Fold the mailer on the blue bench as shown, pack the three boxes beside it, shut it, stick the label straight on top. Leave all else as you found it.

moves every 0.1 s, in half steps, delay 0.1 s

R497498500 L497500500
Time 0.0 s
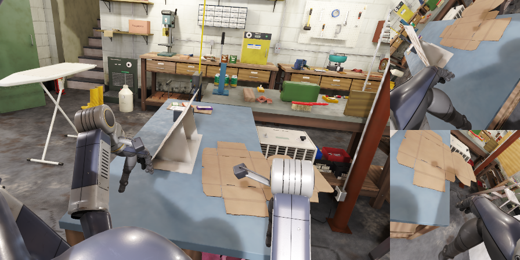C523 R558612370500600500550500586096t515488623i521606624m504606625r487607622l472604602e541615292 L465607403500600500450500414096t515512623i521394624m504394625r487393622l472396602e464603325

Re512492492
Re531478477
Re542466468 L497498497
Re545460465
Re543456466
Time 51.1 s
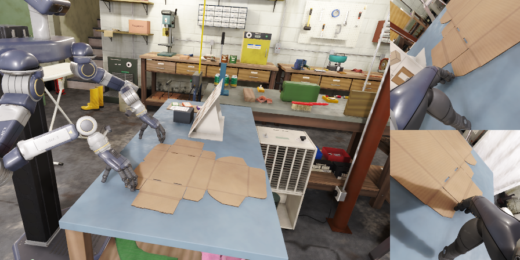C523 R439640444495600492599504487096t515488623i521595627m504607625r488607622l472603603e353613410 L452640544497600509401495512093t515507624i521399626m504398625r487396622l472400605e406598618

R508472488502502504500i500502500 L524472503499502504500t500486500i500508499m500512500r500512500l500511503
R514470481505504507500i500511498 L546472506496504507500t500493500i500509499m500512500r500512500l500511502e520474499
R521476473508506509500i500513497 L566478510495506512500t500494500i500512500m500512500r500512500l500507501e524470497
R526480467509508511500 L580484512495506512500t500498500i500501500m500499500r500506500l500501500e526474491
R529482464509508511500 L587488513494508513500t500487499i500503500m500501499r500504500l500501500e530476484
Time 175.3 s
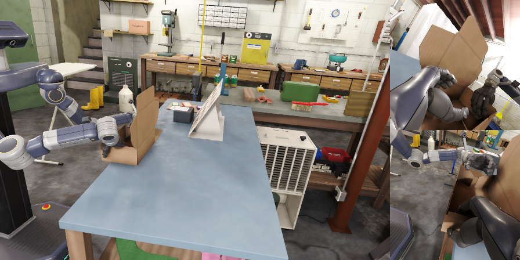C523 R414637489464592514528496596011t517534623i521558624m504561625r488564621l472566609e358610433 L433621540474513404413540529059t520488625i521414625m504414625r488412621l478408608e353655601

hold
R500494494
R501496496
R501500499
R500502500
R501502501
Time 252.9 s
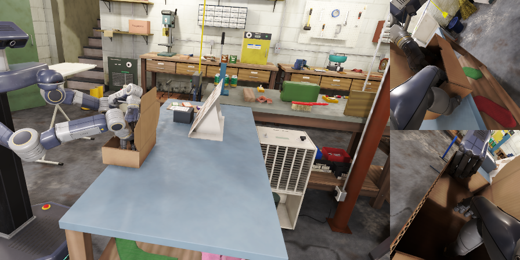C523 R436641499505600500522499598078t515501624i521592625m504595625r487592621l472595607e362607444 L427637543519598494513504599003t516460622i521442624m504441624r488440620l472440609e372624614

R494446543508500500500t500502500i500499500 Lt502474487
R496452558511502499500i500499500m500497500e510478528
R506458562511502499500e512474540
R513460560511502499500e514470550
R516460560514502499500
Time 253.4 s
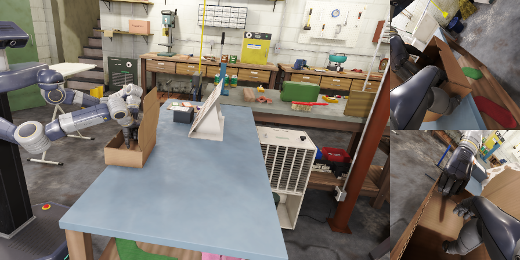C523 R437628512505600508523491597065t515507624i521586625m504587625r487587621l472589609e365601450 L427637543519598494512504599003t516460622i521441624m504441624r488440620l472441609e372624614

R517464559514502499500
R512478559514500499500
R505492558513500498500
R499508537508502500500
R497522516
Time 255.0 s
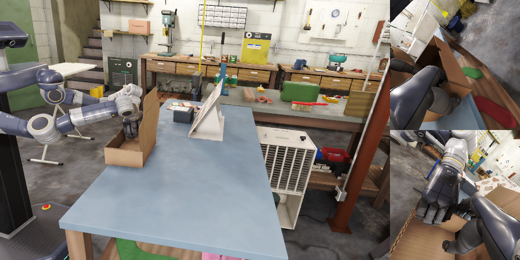C523 R441624532507597525524474594065t515507624i521586625m504588624r487587621l472589609e367601464 L427637543519598494512503599003t516460622i521441624m504442624r487441620l472441609e372624614

R497528495 Lt499491497i500505498m500504498l500500501
R497530495 Lt499492497i500505498m500504498r500499500l501500500
R497532495 L499502499t499493498i500504499m500503499r500499501
R498534493 Lt499494498i500503499
R498536493m501496503 Lr500499501
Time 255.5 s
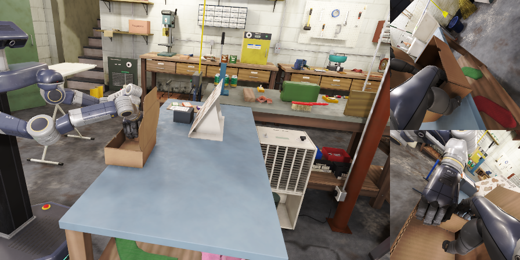C523 R441624532508596526523473593065t515507624i521586625m504588625r487587621l472589609e366601463 L427637543519598494512503599005t515461623i521441624m504441624r488440620l472441609e372624614

R498538493 Li500504499
R498540493m500495503
Rm500494503 Lr500501500
Lt500494499i500503499l500499500
Rm500493503
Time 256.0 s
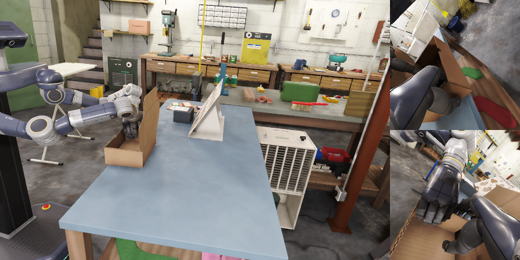C523 R441625531508596527523472593066t515507624i521587625m504589625r487587621l472589609e366602462 L427637543519598494512503599005t515462623i521441625m504441625r488440621l473441609e372624614

hold
Rm500492503 Lt500493498m501504499
Li500504499
Rm500492502
Rm500491502 Lt500495498i500503499m500503498
Lt500498500i500501500m500501500
R498540496 Lt500501500i500499500m500499500r500499500l500499500
Rm500491502 Lt500502500i500497500m500498500r500497500l500498500
Lt500503500i500496500m500496500r500496500l500496500
Rm500490502 Lt500504500i500495500m500495500r500495500l500495500
Lt500509500i500491500m500493500r500495500l500493500
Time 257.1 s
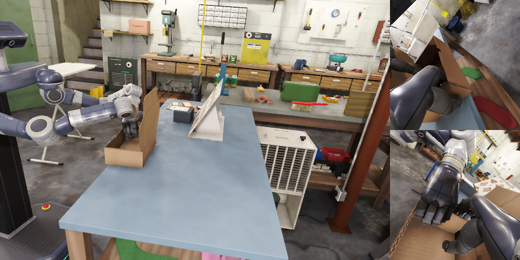C523 R441625532509596527523471593065t515507624i521586625m504588625r487587621l472589609e366602463 L427637543519598494512503599010t514464624i521439625m504439625r488438621l472438609e372624614

Li500491500l500494500
Li500491500
hold
Rm500489501 Li500497500
R498540496 Li500499501
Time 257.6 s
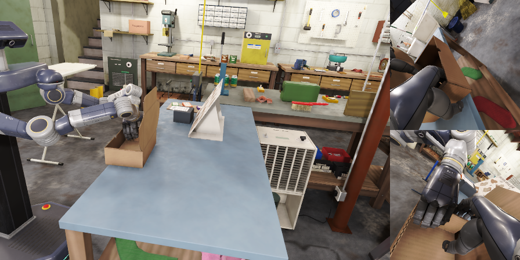C523 R441624532509596527523471593065t515507624i521586625m504588625r487587621l472589609e366602463 L427638543519598494512503599027t514473624i521427625m504433625r488433621l472431609e372624614

Li500500501
R498540496 Li500501501
R497540497m501490502 Li500502500
R497542497 Li500502500
R497542497 Li500502500
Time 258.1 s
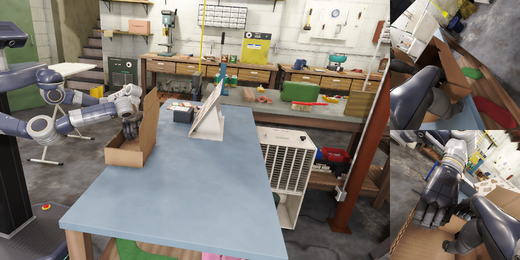C523 R441625532509596527523472593064t515507624i521586625m504586624r487587621l472589609e366602463 L427638543519598494512503599028t514473624i521427626m504432625r488433621l472431609e372624614

R497542497 Li500502500
R497542497 Li500502500
R497542497m501493503
hold
Rm500494503
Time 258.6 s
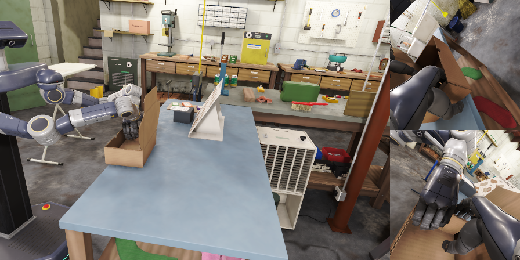C523 R441624533509596527523472593063t515507624i521586625m504584624r487587621l472589609e366602464 L427637543519598494512503599026t514473624i521430626m504432625r488433621l472431609e372624614

hold
Rm500495503
Rm500495504
hold
Rm500496504
Li500500499
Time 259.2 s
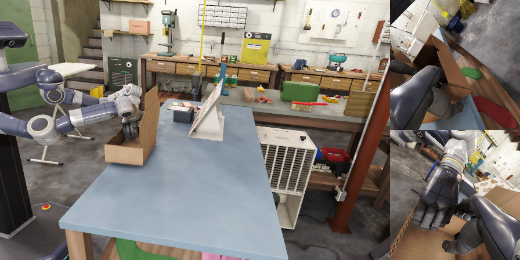C523 R441624533509596527523472593064t515507624i521586625m504587626r487587621l472589609e366602464 L427637543519598494512503599026t514473624i521430626m504432625r488433621l472431609e372624614

L500502500i500499499
Rm500491501 L500502500
Rm500489501
Rm500488500
Rm500487500
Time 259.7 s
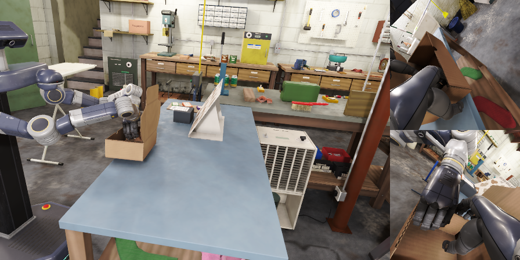C523 R441625533509596527523471593067t515507624i521587625m504591626r487587621l472589609e366602464 L427638543519598494512504599026t514473624i521430625m504432625r488433621l472431609e372624614

Rm500487500 Li500499501
R498540490m500486500
R498538487 Li501500501
R496536486i500499500m500486501
R496534486m500485501
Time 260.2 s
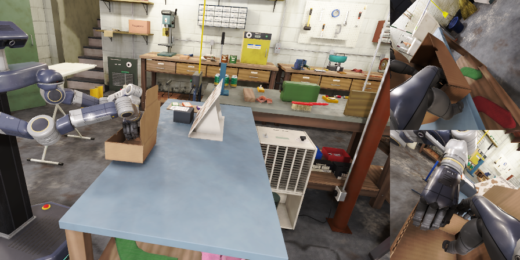C523 R441625533508596527523472593066t515507624i521586625m504589625r487587621l472589609e366602464 L427638543519598494512504599027t514473624i521429626m504432625r488433621l472431609e372624614

R496532486 L500500500500500500500
R498530487m500485500
R498528490
R498526490i500501500 Li499501499
R497524489 L500500500
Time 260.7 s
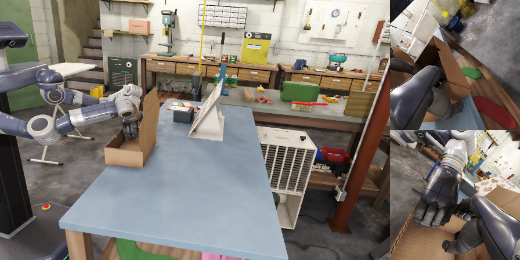C523 R441624532508596526523473593064t515507624i521586625m504586625r487587621l472589609e366602463 L427638543519598494512503599027t514473624i522429626m504432625r488433621l472431609e372624614

R497522489
hold
Rm501487500 Li500502500
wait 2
R497514492495500503500t500492500i500508500m501496501r500508500l500504499 Lt501511500i500491500m500490500r500489500l500489500
R497502492496500502500m500497501 Lt501515500i500486500m500486500r500488501l501488500
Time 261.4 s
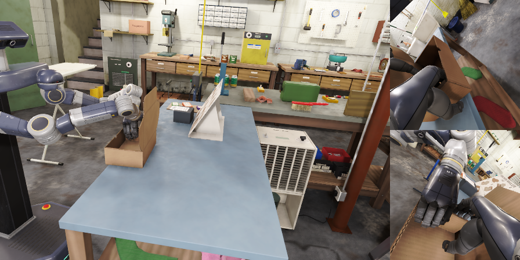C523 R441624532507596525523474594065t515507624i521586625m504587626r487587621l472589609e367601463 L427638543519598494512504599025t514473624i521432625m504432625r488433621l472431609e372624614

R495490482m500498501l500504499 Lr500488500l501490500
R494482468494498500500m500499500l500503499 Lt500507500r500493500l500495500
R491494444489494501500m500504500e497482476 Lm500498500l500496500
R488518420483494501500m500508499 Le500494503
R492538410480494501500m500507499 L497492497l500498500
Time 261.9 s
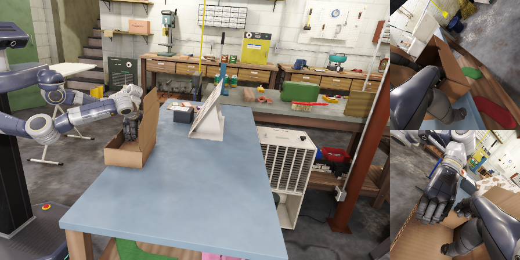C523 R440623524507598521521478595076t515499624i521594625m504587627r487595621l472595607e366599459 L427638543519598494512503599054t515488624i521419625m504419625r488418622l473417609e372625614

R492546415479492500500 L499482499
R493554421477492501500m500502499 L500470500
R493550432480494501500 L504458501502498504500
R495546455489496501500 L514450499502496510500
R496542480494498500500 L524444500502496513500
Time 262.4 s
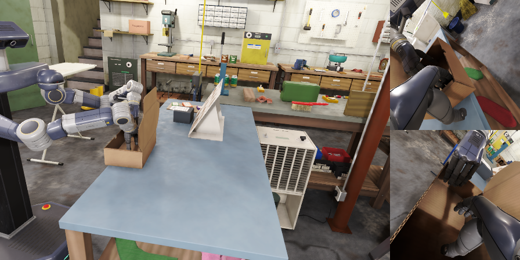C523 R439635501505600502515497599080t515499624i521594625m504594625r487595621l472595607e365601450 L428632543517598495511503599054t515488624i521418625m504418625r488418622l473415609e374620614

R498536493 L532446512502496515500
R499528499 L534454522504496517500
R496524499 L529472528504496514500
R497526497 L523492526502496513500
Rt501502501m499501501 L514512515
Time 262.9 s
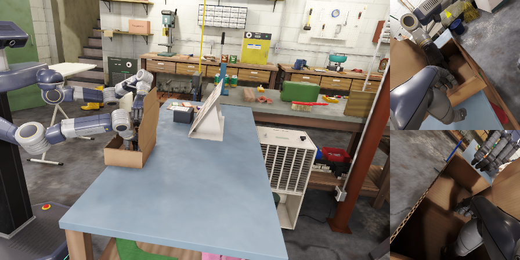C523 R439641499506600500514499599081t514498624i520593625m504594625r487595621l472595607e364604450 L435619548504600498507502600054t515488624i521418625m504418625r488418622l473415609e382607608

L504522504e497506503
Ri501502500 L500524500e493508507
Rt501503500 L500520500
L500524500i500499501
Rm500502500 L501528501
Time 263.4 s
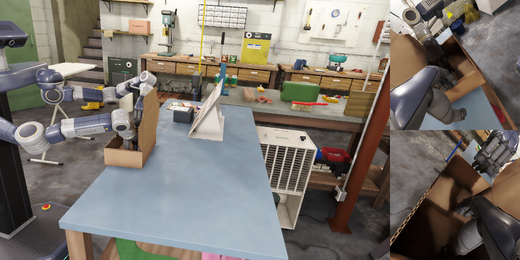C523 R439641499506600500514499599081t514498624i520594625m504594625r487595621l472595607e364604450 L436621550501600496506504600054t515488624i520419624m504418625r488418622l473415609e382607609

Rt502503501i502502500 L501528501
Rt503504501 Li501499502
Rm500502501
Li502499502
hold
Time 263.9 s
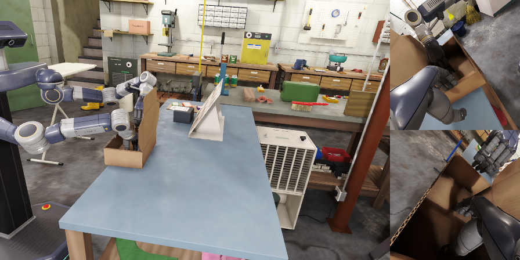C523 R439641499506600500515499599081t514499624i521595625m504594625r487595621l472595607e364604450 L436621550501600494506506600054t515488624i520419625m504418625r488418622l473415609e382608609

Rt503504501 L501522501510500501500i502498501
L500514500
Rt504504501i501500500 L499504499i501498501
L498496496
Rt503505501 L498492493
Rt503505501 L497494492
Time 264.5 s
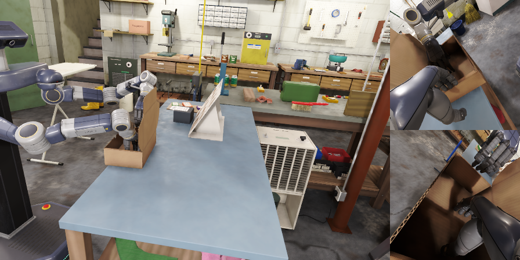C523 R439641499506600500514499599081t515498624i522595625m505594625r487595621l472595607e364604450 L437621550500600497506503600054t515488624i522418626m504418625r488418622l473415609e383607608

L498498493i499501499
Rt503506501i499500500m499502501 L500504494
L500510497
L499516499
Ri500499500 L500518500
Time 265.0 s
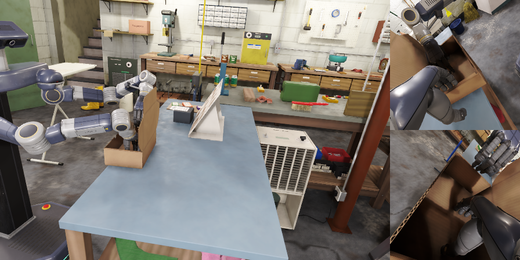C523 R439641499506600500514499599081t515498624i522595625m504594625r487595621l472595607e364604450 L436621548501600498506502600054t515488624i521418626m504419625r488418622l473415609e383606607

Ri500499500m499503501 L501524501
R500528497t504506501 L500526503m500498502
L500528503
Lm500497504
hold
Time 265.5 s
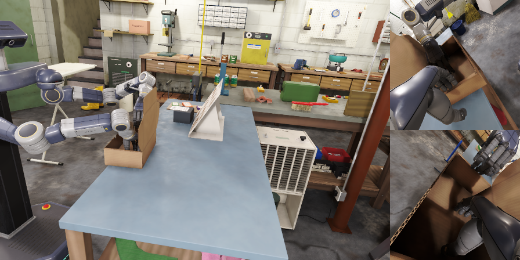C523 R439641499506600500514499599081t514499624i521595625m504594625r487595621l472595607e364604450 L436622548502600496506504600053t515488624i521419625m504420623r488418622l473415609e382608608

Rt505507501 Lm501496505
L502526504i500499500
Ri500498501 L502524504m501495505
L502514504
L502500504m500494505
L502486504506498505500
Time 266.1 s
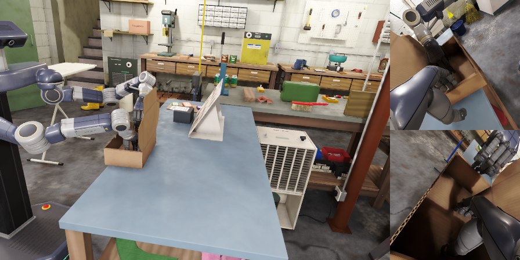C523 R439641499506600500514499599081t514499624i521595626m504594625r487595621l472595607e365604450 L436621548501600496506504600054t515488624i521418625m504419626r488418622l473415609e382608608

Ri499498500 L500474506502494507500m500495502e503478500
Rt503505501i499500500m500501501 L499474507494486510500m500501498e498484509
Rt501507501i499499500m500499500 L499486513487480515500m500503497
Rt501510501i500497501m500497500 L501496514484476518500m500504497
L501500514484474521500
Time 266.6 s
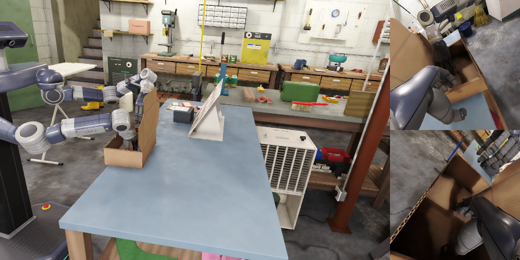C523 R439641499506600500514499599081t515499624i521594626m504594625r487595621l472595607e365604450 L436616550492599490493510599055t515488624i521418625m504417626r488418622l473415609e382606609

Rt501510501i500497500 L502500513484476521500
L502500513483476519500
L502502513483474519500
L503502511483474519500
Rt501508500i500498500m500500501 L503504511486474519500
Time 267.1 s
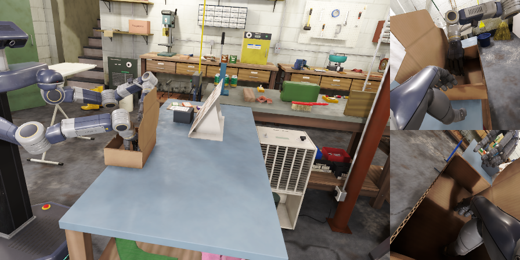C523 R439641499506600500514499599080t514498624i521594625m504592625r487595621l472595607e364604450 L436616554478593470467522592055t515488624i521418625m504418625r488418622l473415609e378612613

Rt501506500m500501500 L505506512486476519500
Rt501505500i500499500 L508506512483476519500e482518514
Rt501504501i500498500 L509506511483474519500e481522512
L509506511484474518500e482526508
Rt501503501i500499501 L512508511484474518500
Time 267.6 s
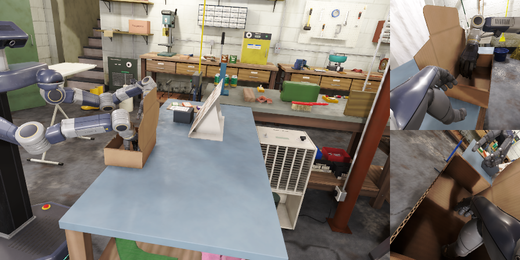C523 R439641499506600500514499599081t514498624i521594625m504592625r487595621l472595607e364604450 L437617556471582450441526576055t515488624i521418625m504418625r488418622l473415609e373619616

L515510510484474521500
Rm500502501 L518512510484476521500
L522514512484476518500
L525516511484474518500
L529516510484474521500
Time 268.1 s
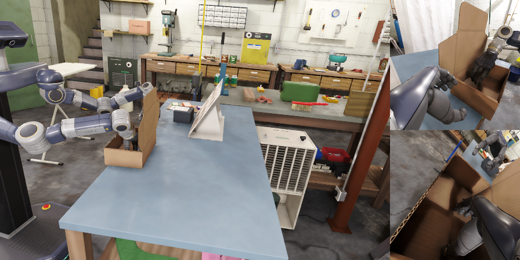C523 R439641499506600500514499599081t514498624i521594626m504593625r487595621l472595607e364604450 L442619559472567431420524555055t515488624i521418625m504418625r488418622l473415609e369626617

L533518511484474521500
L539520511484474518500
L546520509484476518500e500508494
L554520505484476518500e509500490
L561518501486474519500e517498483
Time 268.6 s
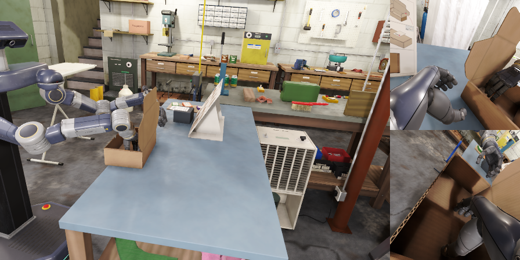C523 R439641499506600500514499599081t514498624i521594626m504593625r487595621l472595607e364604450 L454624562480550416406514531055t515488624i521418625m504418625r488418622l473415609e367630616

L569510489486474519500e526492477
L574498475485476516500e535486473
L558474453489482512500
L533456439492488509500
L500454449
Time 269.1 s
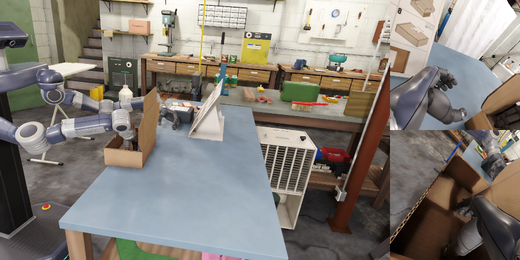C523 R439641499506600500514499599081t515498624i521594626m504593625r487595621l472595607e364604450 L471621554491536407401502510055t515488624i521418625m504418625r488418622l473415609e374627609

L471468466499496501500
L459484482
L457492488
L458492490t502503501e474512520
L461488484t502506501
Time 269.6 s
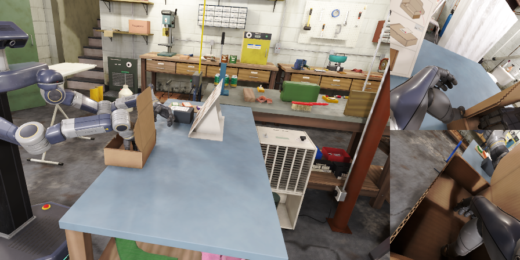C523 R439641499505600500514499599081t515498624i522594626m504593625r487595621l472595607e364604450 L463615548493534406400500507050t514483624i521418625m504418625r488418622l473415609e371630612

L465478477t502507501
L471472469t503509501
L479468463t503509501
L486468461t504508500
L493472459
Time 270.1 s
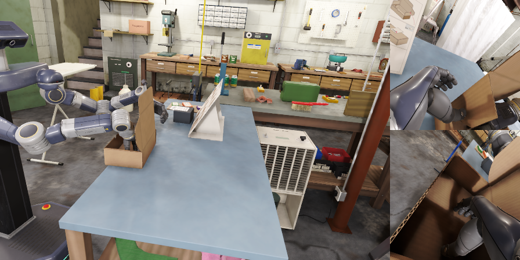C523 R439641499506600500514499599081t514498624i521594626m504593625r487595621l472595607e364604450 L456608541493534406400500507056t514489625i521418625m504418625r488418622l473415609e368630615

L499478459
L504484466t503500500e515482495
L506490476t503499500
Rt501504501 L504496487t503498500
L501498493500500500500t503497500
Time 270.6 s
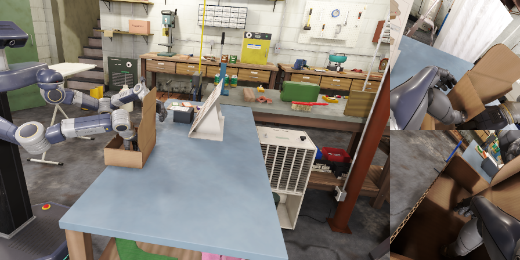C523 R439641499506600500514499599081t514498624i521594626m504593625r487595621l472595607e364604450 L456603533492534406400500508059t515493624i521418625m504418625r488418622l473415609e372625613

L500500497t503497500
Rt501506501i500498500 Lt503497500
Rt501509501i499497500m500499500 Lt501499500i500504500m500504500r500504500l500505500
L501500496t500500501i500505500m500505500r500505500l500506500
Lt499500500i500505500m500505500
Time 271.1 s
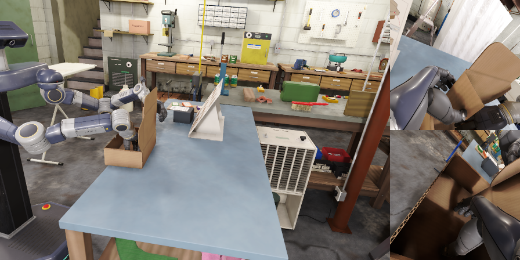C523 R439641499506600500514499599081t514498624i521594625m504593625r487595621l472595607e364604450 L456603533492534406400500508055t515490624i521420625m504420625r488420622l473418609e372625613

Rt501508500 L501500493i500505500m500505500r500505500l500506500
Rt501507500i500498500m500500501 L501500490i500505500m500505500r500505500l500506500
Rt501506500 L501502490t501500500i500505500m500505500r500505500l500506500
Rt501505501i500499500m500501500 L501502490i500505500m500505500r500505500l500505500
Rt501504501 L501502490i500505500m500505500r500505500l500505500
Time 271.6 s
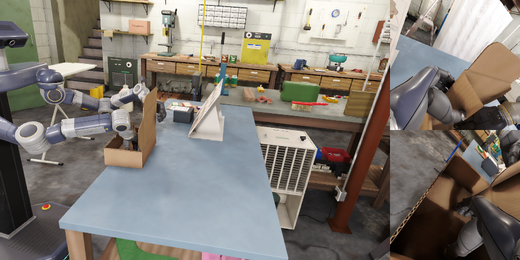C523 R439641499506600500514499599081t514498624i521594625m504593625r487595621l472595607e364604450 L456603532492534406400500508047t514490624i521428625m504428625r488427622l473427609e373625613

L501500490i500505500m500505500r500505500l500505500
Rt501504501 L501500490i500505500m500505500r500505500l500505500
L501500490i500505500m500505500r500505500l500505500
Rt501503501 L501500490i500506500m500505500r500505500l500505500
L501500490i500506500m500505500r500505500l500505500
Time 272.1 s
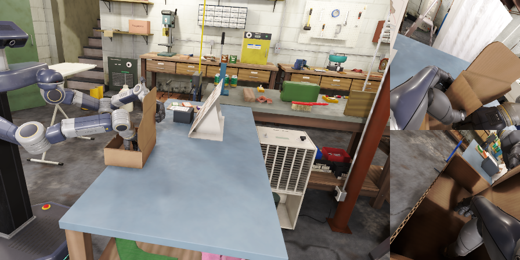C523 R439641499506600500514499599081t514497624i521594625m504593625r487595621l472595607e364604450 L456603530492534406400500508039t514490624i521435626m504436625r488435622l472435609e373625612

L500500492i500506500m500505500r500505500l500505500
L500502492i500506500m500505500r500505500l500505500
L501502490i500502500m500505500r500505500l500505500
L501500490t502488499i500503498m500501499r500506500l500504500
L501500490t503473496i500509496m500503498
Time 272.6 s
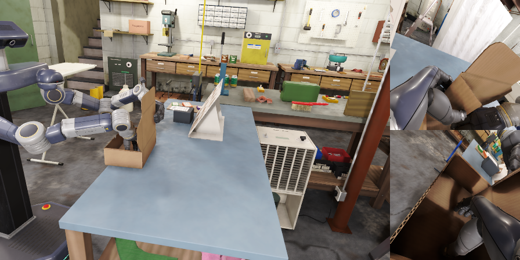C523 R439641499505600500514499599081t514497624i521594625m504593625r487595621l472595607e364604450 L457603528492534406400500508032t514490624i521442626m504443626r488442622l472442609e374625611

Ri500500501 Lt504461491i499516493m500506496r500504498
L500500494t503465490i499517492m500507496r500507497l501503499
Lt502475492i499518493m500510497r501508496l501502500
Rt501504500i500499500 Lt501486496i499516495m500507500r501506497
Rt501509501i500497500m500499500 Lt501487496
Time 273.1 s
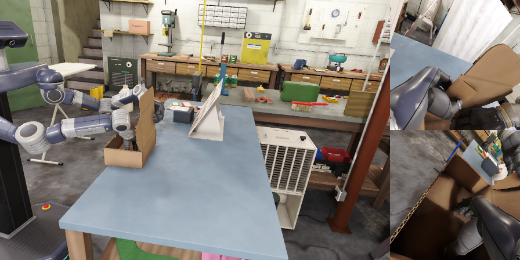C523 R439641499505600500514499599081t514498624i521594626m504594625r487595621l472595607e364604450 L457603527493534406400500508003t515468622i520450623m504448623r488447621l473446609e374625611

Rt501510501i500496500m500498500 Lt501482494i499516493m501506498r501505498l500501500
Rt501509501i500497500m500499500 Lt501477491i497516492m501506496
Rt501507501i500498500 Lt502475490m501507496
Rt501505501 Lt501481494i498512494m500505497
Ri500499501m500500501 Lt501494499i500505498m500502500r500501499
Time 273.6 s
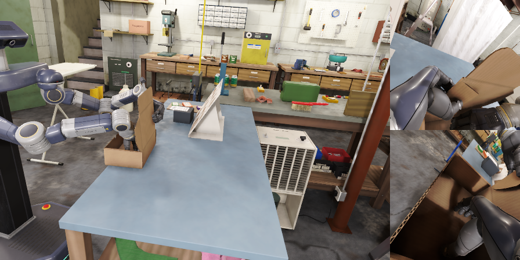C523 R439641499505600500514499599081t514497624i521594625m504594625r487595621l472595607e364604450 L457603528493534406400500508003t515470623i520452624m505450624r489449620l473447609e374625611

Rt501504501 L499500499t500501500i500499500m500499500r500499500l500499500
L497500503t500502500i499498500m500497500r500497500l500497500
L497500506t500503500i500496500m500496500r500496500l500496500
Rt501507501i500498500m500499500 L500500508t500504500i500496500m500496500r500496500l500495500
Rt501510501i500497500 L500500508t500511500i500482500m500482500r500488500l500487500
